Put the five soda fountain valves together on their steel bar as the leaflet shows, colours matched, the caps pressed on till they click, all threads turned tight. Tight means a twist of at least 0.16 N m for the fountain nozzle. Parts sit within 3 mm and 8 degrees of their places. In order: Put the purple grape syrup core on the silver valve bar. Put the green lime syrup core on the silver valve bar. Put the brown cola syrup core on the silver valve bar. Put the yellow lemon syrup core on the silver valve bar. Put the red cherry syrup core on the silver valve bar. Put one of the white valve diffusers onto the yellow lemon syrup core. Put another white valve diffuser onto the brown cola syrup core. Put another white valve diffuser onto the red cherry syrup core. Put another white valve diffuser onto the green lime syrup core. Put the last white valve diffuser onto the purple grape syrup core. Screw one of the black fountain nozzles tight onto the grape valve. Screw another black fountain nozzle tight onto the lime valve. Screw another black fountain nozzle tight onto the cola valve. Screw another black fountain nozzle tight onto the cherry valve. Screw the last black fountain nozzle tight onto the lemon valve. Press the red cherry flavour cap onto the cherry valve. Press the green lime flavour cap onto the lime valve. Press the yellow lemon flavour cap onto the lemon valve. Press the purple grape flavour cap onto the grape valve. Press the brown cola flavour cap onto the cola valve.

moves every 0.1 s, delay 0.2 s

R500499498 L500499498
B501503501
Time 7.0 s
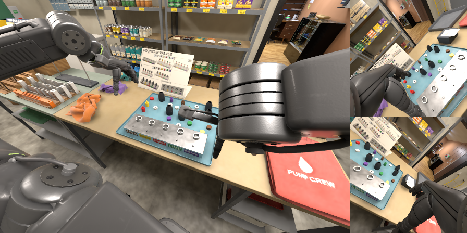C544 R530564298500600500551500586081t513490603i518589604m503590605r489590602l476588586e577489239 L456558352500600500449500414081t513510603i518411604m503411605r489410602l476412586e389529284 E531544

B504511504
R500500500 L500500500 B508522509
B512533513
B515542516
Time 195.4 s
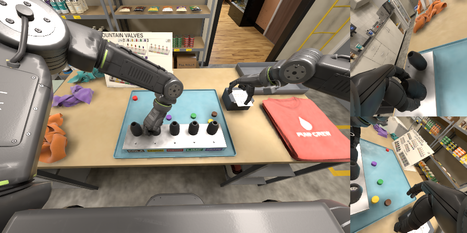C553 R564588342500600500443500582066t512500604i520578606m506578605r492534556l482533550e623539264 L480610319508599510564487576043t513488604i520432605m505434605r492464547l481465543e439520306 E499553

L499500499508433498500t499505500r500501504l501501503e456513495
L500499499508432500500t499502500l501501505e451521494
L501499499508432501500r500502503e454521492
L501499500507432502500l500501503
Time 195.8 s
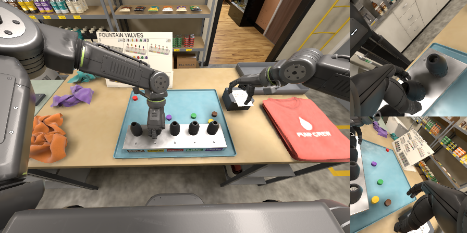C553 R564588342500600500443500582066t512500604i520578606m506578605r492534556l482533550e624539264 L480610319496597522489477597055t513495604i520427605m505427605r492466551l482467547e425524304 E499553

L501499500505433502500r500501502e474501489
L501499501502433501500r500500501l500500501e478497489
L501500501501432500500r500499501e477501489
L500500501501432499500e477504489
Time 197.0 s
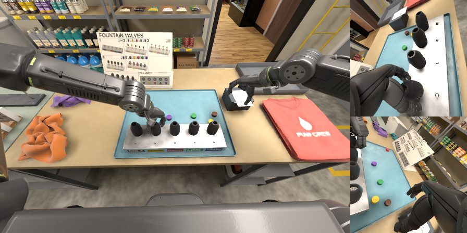C553 R564588342500600500443500582066t512500604i520578606m506578605r492534556l482533550e624539264 L480610319485595474451470418055t513495604i520427605m505427605r492466555l482467550e409525297 E499553

L497499499500433500500
L497499498500432500500e528495511
L497500498501432501500e531490510
L497500498500436501500e535485508
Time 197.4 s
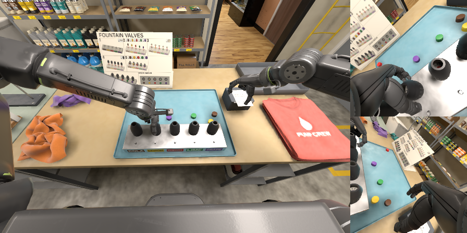C553 R564588342500600500443500582066t512500604i520578606m506578605r492534556l482533550e624539264 L480610319506595471516470406055t513495604i520427605m505427605r492466555l482467550e414524300 E499553

L498500498500455501500
hold
L499500498500493501500
hold
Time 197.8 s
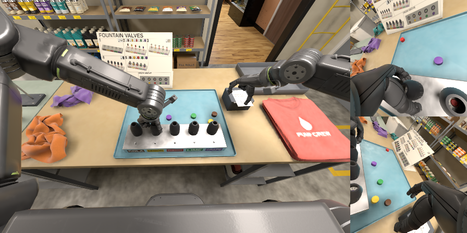C553 R564588342500600500443500582066t512500604i520578606m506578605r492534556l482533550e623539264 L480610320523596482573470439055t513495604i520427605m505427605r492466555l482467550e424520302 E499553

hold
L499499499t500497500i500503500m500503500
Lt500491500i500506500m500508500
Lt500495500m500505500
Lt500495500i500505500m500505500
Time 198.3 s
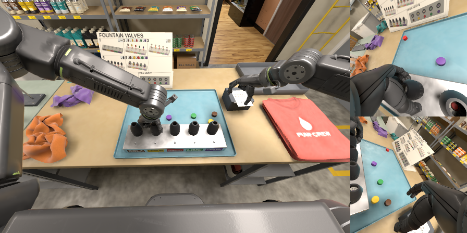C553 R564588342500600500443500582066t512500604i520578606m506578605r492534556l482533550e624539264 L480610319523596482574471439054t513494604i520428605m505428605r492466555l482467550e425520303 E499553

Lt500496500i500505500m500499500
L500500499500504500500i499500500m500499500
L500500499500522500500i499502500m500503500
L501500499500543500500t501488498i499507499m500508498r500500498l500500498e487498494
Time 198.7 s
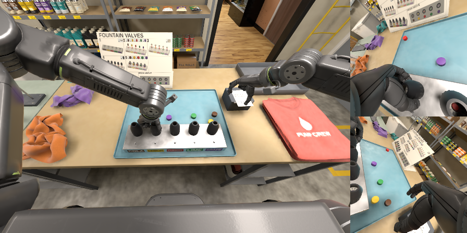C553 R564588342500600500443500582066t512500604i520578606m506578605r492534556l482533550e624539264 L480610320522596481573471439042t513487605i520433605m505432605r492466555l482467550e425520302 E499553

L501500500500558499500t501480496i499512499m500511498l501500498
L502499500500564499500t501479495i500513498m500511497r500500497
L502499499500565500500t501479495i499514498m500513497l501499498e470512492
L502499499500566500500i499513498r500500498
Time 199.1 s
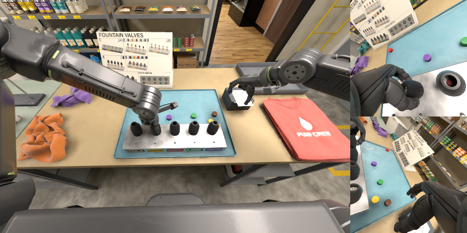C553 R564588342500600500443500582066t512500604i520578606m506578605r492534556l482533550e624539264 L480610320508596472525470408039t513485604i520434605m505433605r492466553l482467548e419520300 E499553

L501499498500565500500t501479495r500500498l500500498e471518492
L501499498500565499500r500500498l500500498
L501499497499565499500
L501499497499565500500t501480495i499512498m500511497r500500498l500500498
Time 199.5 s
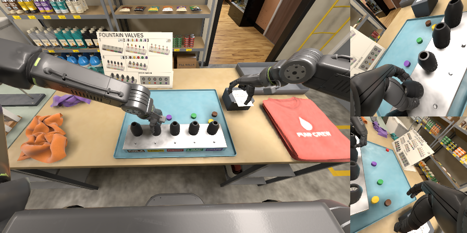C553 R564588342500600500443500582066t512500604i520578606m506578605r492534556l482533550e624539264 L480610319485596475451471418038t513485604i520435605m505434605r492466550l482467546e410525297 E499553

L501499497500565500500
L500499497500566500500
L500499497500566500500t501481496i499511499m500511498r500499499l500499499
L500499496499566500500e506522510
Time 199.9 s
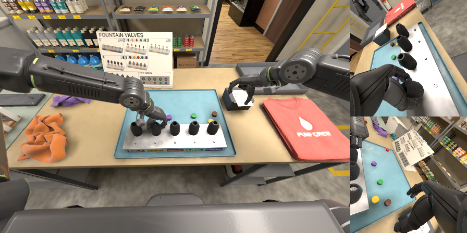C553 R564588342500600500443500582066t512500604i520578606m506578605r492534556l482533550e624539264 L480610319471596493407470477039t513486604i520435605m505434605r492466549l482467544e407529297 E499553

L499499496499566500500i499511498e510519511
L499499497500566500500t500481496i499510498m500509498r499499499l500499499e514515512
L498499497500566500500t500483496i499509498e518507512
L498499497500566500500t500484497i499508499m500508498
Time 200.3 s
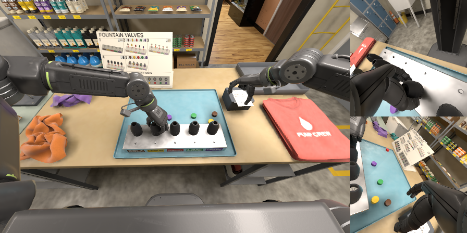C553 R564588342500600500443500582066t512500604i520578606m506578605r492534556l482533550e624539264 L480610319475596515419471551039t513486605i520435605m505434605r492465548l482465543e409537300 E499553

L498499497500566500500r500499499e527492512
L498499498501566500500t500482496e533477510
L498499498501566501500t500481496i499509498r500499500e535467507
L498499499501563501500e536466504
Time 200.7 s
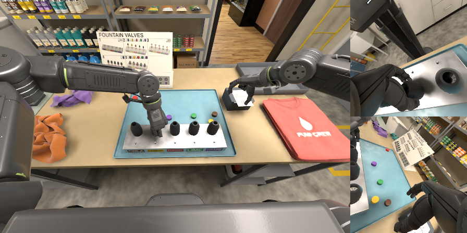C553 R565588342500600500443500582066t512500604i520578606m506578605r492534556l482533550e624539264 L480610319495596528481472594039t513486605i520435605m506435605r491464547l482465542e417535304 E499553

L498499499501550501500t498480495i500510498m500508498e528475502
L497499499501535501500t496478495i500511499m500509498
L497498499501519501500t495478495i500512498
Lt494479495
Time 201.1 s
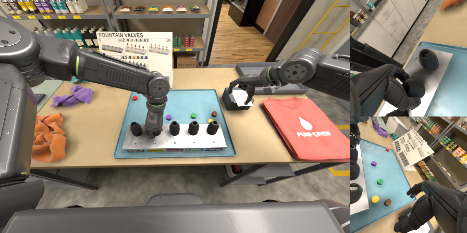C553 R564588342500600500443500582066t512500604i520578606m506578605r492534556l482533550e623539264 L480610319513596526540471587038t517486604i520434605m505436605r491464547l482465542e426526305 E499553

Lt493480495m501508498
Lt493481495i500511498m501507498
Lt492482496i500510499m501506498
L498499499501502500500t492483496
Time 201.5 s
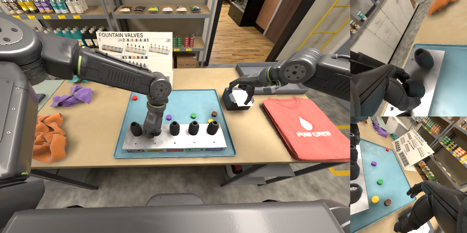C553 R564588342500600500443500582066t512500604i520578606m506578605r492534556l482533550e624539264 L480610319514596525546472584038t516486604i519435605m504436605r491464547l482465542e427526305 E499553

L498499500501510500500i500509499e505496500
L498499500501517500500t492484496e510489499
L498499500501518500500
L498499500501514500500t493482496i501511499
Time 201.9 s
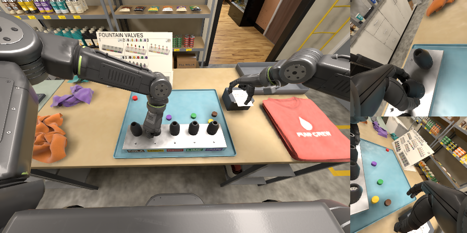C553 R564588342500600500443500582066t512500604i520578606m506578605r492534556l482533550e624539264 L480610319516596523554472580038t514486604i519434605m504436605r491464547l482465542e428525305 E499553

L497499500501509500500t493480495i501512498m501507498
Lt493479495i500513498m501508498
Lt493480495i499511498
Lt494481495i499510498
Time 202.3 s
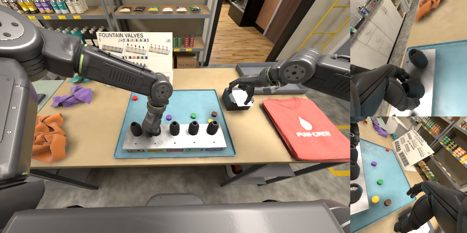C553 R564588342500600499443500582066t512500604i520578606m506578605r492534556l482533550e624539264 L480610319519596521563472572038t513486604i521435605m504435605r491464547l482465542e429523305 E499553

L500499498i499509499
L500499498501502500500t493482496m501508499
L499499499501509500500e502496499
L499499499501517500500t493483496
L499499499501518499500
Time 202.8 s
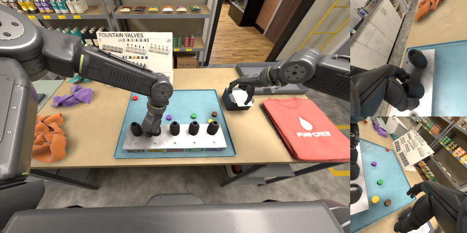C553 R564588342500600500443500582066t512500604i520578606m506578605r492534556l482533550e624539264 L480610319519596521565472571038t513486604i521435605m504435605r491464547l482465542e429523305 E499553

L500499498501514499500t492484496i499508499m502506498
L500499498501509500500i499507499
Lt493485497
L499499500501502500500t498486497i499508499
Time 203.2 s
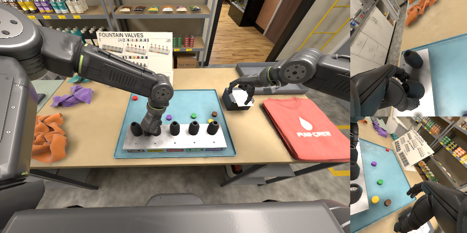C553 R564588342500600500443500582066t512500604i520578606m506578605r492534556l482533550e624539264 L480610319523596517576471558038t509486604i521435605m505435605r491464547l482465542e430523305 E499553

Lt499485497i499509499
hold
Lt499488498i499508499m500505499
Lt500496500i500503500m500502500
Lt500501500i500499500m500499500
Lt500501500i500499500
Lt500502500i500498500m500498500
Lt500502500i500498500m500498500
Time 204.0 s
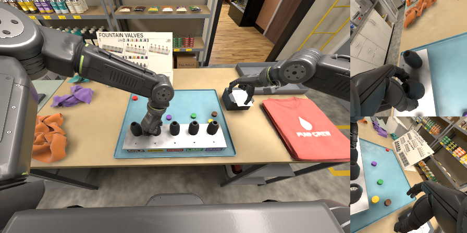C553 R564588342500600500443500582066t512500604i520578606m506578605r492534556l482533550e624539264 L480610319523596517577471557042t509488604i520432606m505433605r491464547l482465542e430522305 E499553

Lt500506500i500495500m500494500r500501501l500501501
Lt502507500i500495500m500493500r500500503l501502502
Lt502505500m500496500r500501504l500501503
Lt502502500l500501503
L499500499500497500500r500502504l500501505
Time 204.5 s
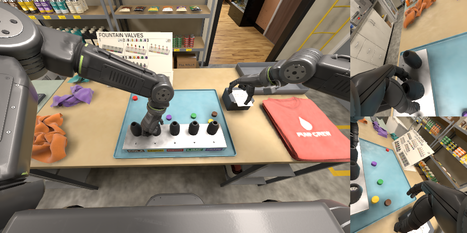C553 R564588342500600500443500582066t512500604i520578606m506578605r492534556l482533550e624539264 L480610319523596518577471557054t511493604i520427606m505427605r491464549l482466544e430522305 E499553

L500500498500482500500t501500500r500501504e500500500
L500500498500467500500r500501503l501500503
L500499498500470500500r500500502
hold
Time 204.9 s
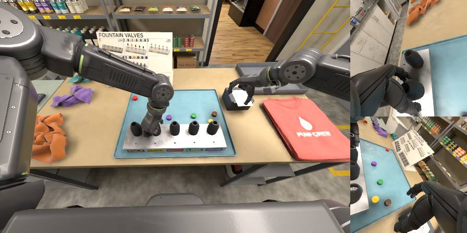C553 R564588342500600500443500582066t512500604i520578606m506578605r492534556l482533550e624539264 L480610319521596520570471566055t512494604i520427606m505427605r492466554l482467549e430522305 E499553

hold
hold
hold
Lt500494500i499505500m500506500
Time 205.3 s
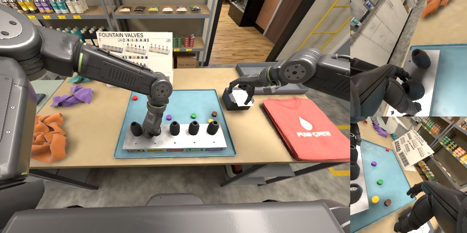C553 R564588342500600500443500582066t512500604i520578606m506578605r492534556l482533550e624539264 L480610319516596524555471579055t512494604i520427606m505427605r492466555l482467550e429523305 E499553

Lt500488500i499510500m500511500
Lt500488500i500511500m500512500
Lt501497500i500501500m500501500
Lt501485497i499506499m500506498r500500499l500500499
L499500499500502500500t503471492i498512498m500512496r500500497l500500498
L499500499500513500500t503466489i498516497m499516495e503498500
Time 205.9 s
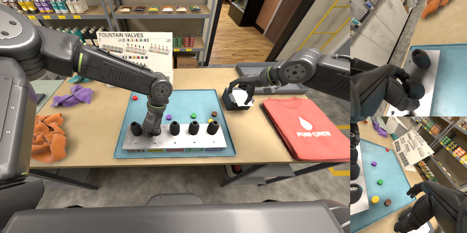C553 R564588342500600500443500582066t512500604i520578606m506578605r492534556l482533550e624539264 L480610319516596524555471579042t512488605i520433606m505434606r492466555l482467550e429523305 E499553

L498500499500525499500t503468489r500500498l501500498
L498499499501527499500t502465487i499520495m500519494r500500498l501500498
L498499500501521500500r500500498
L498499500501512500500t496466487r500500498l500500498
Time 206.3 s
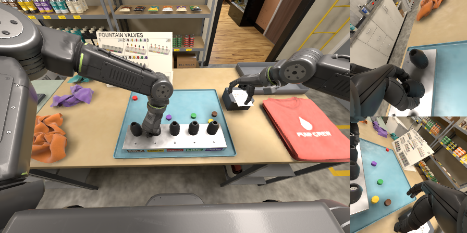C553 R564588342500600500443500582066t512500604i520578606m506578605r492534556l482533550e623539264 L480610319520596520568471568038t517485604i519434605m504435605r492466552l483467547e429523305 E499553

Lt493465487i499519496m501517494r500500498l500500498
Lt492466488i499518497m501516495r500500498
Lt491467489i499517497r500499498l500499498
Lt490469489m502515495
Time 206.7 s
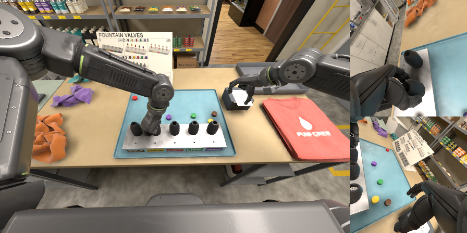C553 R564588342500600500443500582066t512500604i520578606m506578605r492534556l482533550e623539264 L480610319523596517576472558037t520485604i519435605m503436605r492466550l482467545e429523305 E499553

Lt496477494i500512498m501511497
Lt497492499i500504500m501504499r500501500l500501501
Lt500501500i500499500m500499500r500501501
Lt500501500i500499500
Lt500501500i500498500m500498500
L499494499t500502500i500498500m500498500
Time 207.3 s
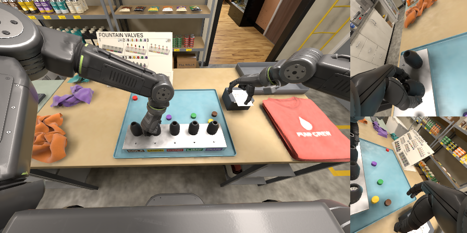C553 R564588342500600500443500582066t512500604i520578606m506578605r492534556l482533550e624539264 L480610319523596517576472558039t520486605i519433606m503436605r492466549l482467544e430523305 E499553

L499487499t499506500i500495500m500494500r500500501l500500501e500489496
L498473500500498500500t496506500i501496500m501494500r500500502e502476490
L496464504500492500500t494503500i501499500m502497500r500499504l500499503e501471487
L491464514499474501500t495500500i501502500m502501500l500500503e497480489
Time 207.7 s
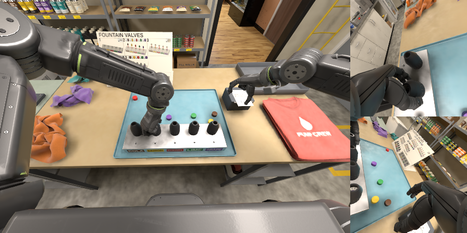C553 R564588342500600500443500582066t512500604i520578606m506578605r492534556l482533550e624539264 L480608319523596518577471557046t520489605i519430606m503432605r492466549l482467545e429521304 E499553

L485472524497456502500t497499500r500500503e493493494
L481484532495443502500t498499500r500501503l501500503e492505500
L479493535495439502500e491512504
L479498536495439501500e488518505
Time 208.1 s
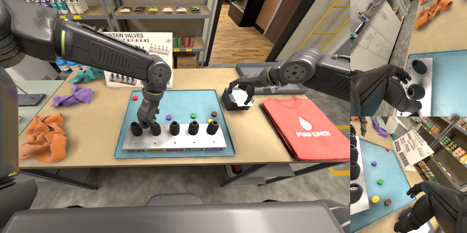C553 R564588342500600500443500582066t512500604i520578606m506578605r492534556l482533550e623539265 L476596325514596522552473581049t514492605i520430606m505430605r492466554l482467548e427514301 E499553

L479499535495439501500e486520505
L479499535496439500500e482521503
L478499535496439499500e477525502
L478500536497439497500e471530499
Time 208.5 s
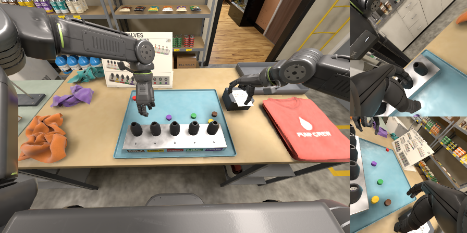C553 R564588342500600500443500582066t512500604i520578606m506578605r492534556l482533550e624539264 L468595338496598519482480596049t513492605i520430606m505430605r492467556l482467550e423520302 E499553

L477500536497438496500e470530497
L477500536498438496500e470528494
L476500536498438496500e470525490
L476500536500439495500e472520489
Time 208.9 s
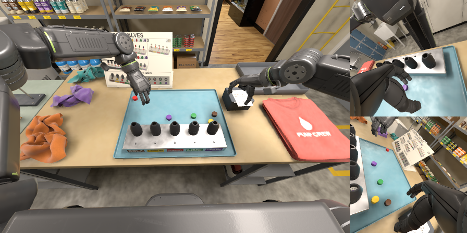C553 R564588342500600500443500582066t512500604i520578606m506578605r492534556l482533550e624539264 L462595349488599509426485565049t513492605i520430606m505430605r492467556l482467550e415528302 E499553

L476500536501439495500e474515487
L477499536502438495500e479505487
L477499535503438495500
L478500535504438496500
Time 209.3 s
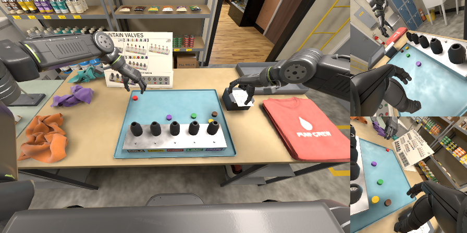C553 R564588342500600500443500582066t512500604i520578606m506578605r492534556l482533550e624539264 L454595362490600498401490496049t513492605i520430606m505430605r492467556l482467550e406535298 E499553

L478504533505440497500e496492495
L482515529505448498500e501500500
L486526523505459498500e504510506
L492531514504475499500e504516507
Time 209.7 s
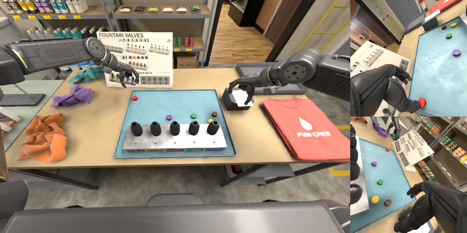C553 R564588342500600500443500582066t512500604i520578606m506578605r492534556l482533550e624539264 L446596375498600496431495428049t513492605i520430606m505430605r492467556l482467550e402533295 E499553

L497529506503488500500e502519506
L500520501e501515504
L501511499e500511502
Le501505502
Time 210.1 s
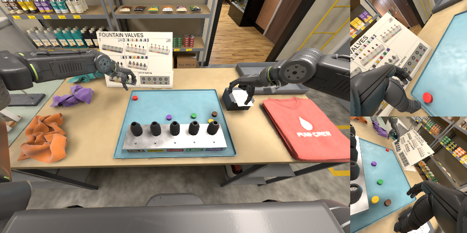C553 R564588342500600500443500582066t512500604i520578606m506578605r492534556l482533550e624539264 L442607381501600499463499407049t513492605i520430606m505430605r492467556l482467550e402538296 E499553

hold
hold
hold
hold
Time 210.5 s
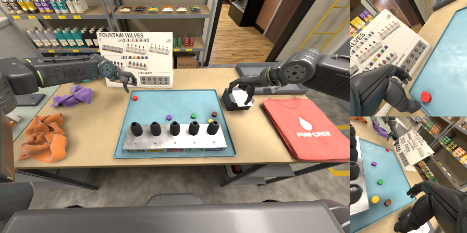C553 R564588342500600500443500582066t512500604i520578606m506578605r492534556l482533550e624539264 L442609382500600500463500407049t513492605i520430606m505430605r492467556l482467550e402540297 E499553

hold
L500514498t500495500i500505500m500505500
L500529497
L500541497i500505500m500505500
L500542498t500499500i500501500m500501500
L499533499t500491499i499505499m500504499r500499499l500500499e504525505
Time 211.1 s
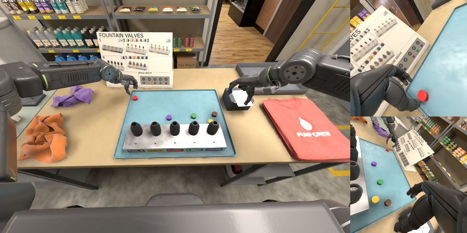C553 R564588342500600500443500582066t512500604i520578606m506578605r492534556l482533550e624539264 L442617381500600500463500407040t513487605i520435606m505435605r492467556l482467550e403544298 E499553

L500522498t500499500i500501500m500501500r500499500l500501500
L500510499t500495499i500504499m500503499
L500504498t500502500i500499500m500499500
L500500499i500499500
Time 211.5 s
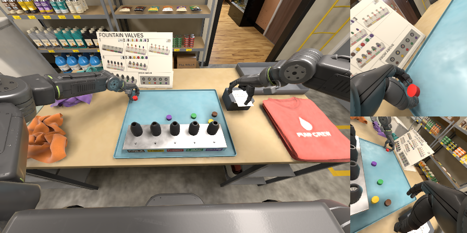C553 R564588342500600500443500582066t512500604i520578606m506578605r492534556l482533550e624539264 L442626381500600500463500407033t513483604i520438605m505438605r492466555l482468550e404550299 E499553

hold
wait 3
Lt500495500i500504500m500504500
hold
Li500504500m500504500
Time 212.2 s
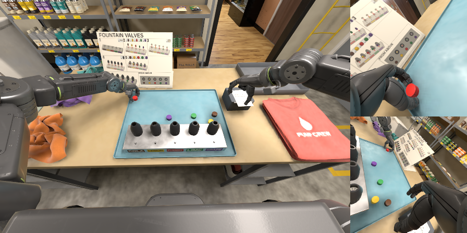C553 R564588342500600500443500582066t512500604i520578606m506578605r492534556l482533550e624539264 L442627381500600500463500407033t513483604i520438605m505438605r492466556l482468550e404550299 E499553

Lt500496500i500504500m500504500
Li500504500m500504500
L500498499t499500500i501500500m500499500
L500493499t500495499i500502500m500501500r500500499l500499499
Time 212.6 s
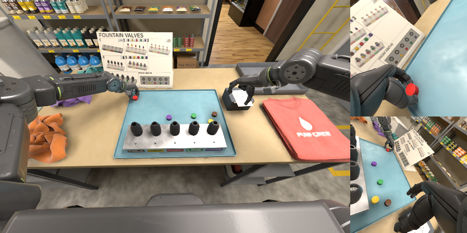C553 R564588342500600500443500582066t512500604i520578606m506578605r492534556l482533550e624539264 L442627381500600500463500407024t513479604i520442605m505442605r492466556l482468550e404550299 E499553

L500486498t501488497i499504499m500504499r500500497l500500498
L500473498t502486496i499507498m500506498l501500498
L500459498t501488497i499507498r500500498l501500498
L502443496500502500500t501487497i499509498m500507498r499500498l501500498e492472491
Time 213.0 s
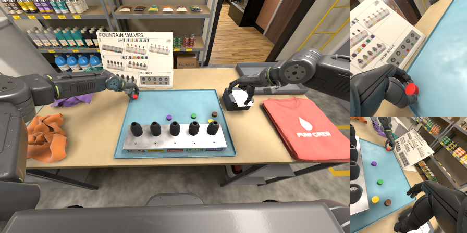C553 R564588342500600500443500582066t512500604i520578606m506578605r492534556l482533550e624539264 L442622381500600500463500407021t513476604i520443605m505443605r492466553l482467549e403548298 E499553

L507434490500507500500r499500498l500500498e490470488
L519439475500518500500r500500498l500500498e487476486
L531453459500530500500e484487484
L540473446500539500500r500500498l500500498e484497485
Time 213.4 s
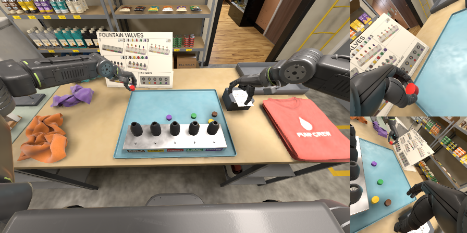C553 R564588342500600500443500582066t512500604i520578606m506578605r492534556l482533550e624539264 L444604379500600501459501409020t513477604i520444605m505444605r491466551l483467546e400541295 E499553

L545488439499544500500
L548497437499546500500
L549499436499547499500t502486496r500499498l500499499
L549500436499548499500e504511506
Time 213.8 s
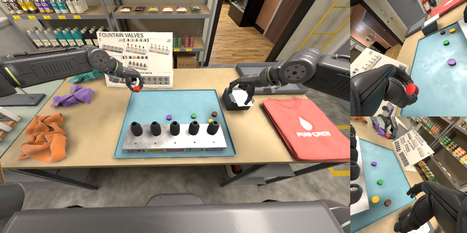C553 R564588342500600500443500582066t512500604i520578606m506578605r492534556l482533550e624539264 L460595359499600501418500442020t513477604i520444605m505444605r492466549l482467544e394538289 E499553

L549500435499548499500e510508511
L549500435499548499500e518505517
L550500435498547499500
L549501436498547500500
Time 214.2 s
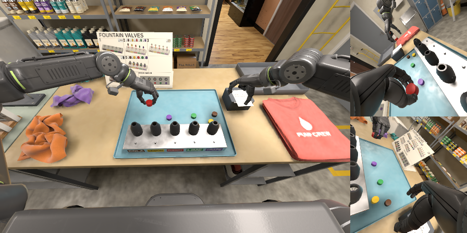C553 R564588342500600500443500582066t512500604i520578606m506578605r492534556l482533550e624539264 L475595339500600501401500489020t513477604i520444605m505444605r492465548l482466544e395541291 E499553

L548503437499546500500
L543512443499542499500
L536522452499535499500e536515523
L524528468499524499500e529517517
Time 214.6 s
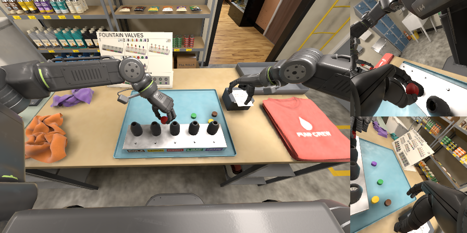C553 R564588342500600500443500582066t512500604i520578606m506578605r492534556l482533550e624539264 L494596315499600501413499549020t513477604i520444605m505444605r492465548l482466544e407544301 E499553

L513527482499513499500e518514510
L504520492
L500512496t501491497i499505498m500503499r500499499l500499499
hold
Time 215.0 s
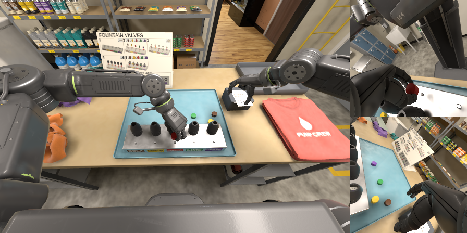C553 R564588342500600500443500582066t512500604i520578606m506578605r492534556l482533550e624539264 L500606307500600499426500567020t513477604i520444605m505444605r492465548l482466544e414549305 E499553

hold
L500500499t501491498i499506499l500499500
hold
hold
